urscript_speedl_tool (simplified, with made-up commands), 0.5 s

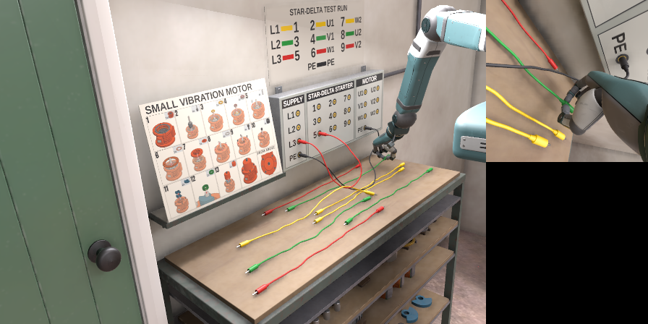R 522 563 1500, 29 94 20, -54 -1 84, 1, tips 17 35 106, 19 56 108, 7 45 62. Camera 1472, -3 33 94, 100 9 0

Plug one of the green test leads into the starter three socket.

speedl(in_tool([-0.050, -0.177, -0.128, 0.10, -0.05, -0.01]), a=5)
rq_move(255)
set_thumb([0.000, 0.010, -0.005])
set_index([0.001, -0.010, -0.006])
set_middle([0.000, 0.000, 0.000])
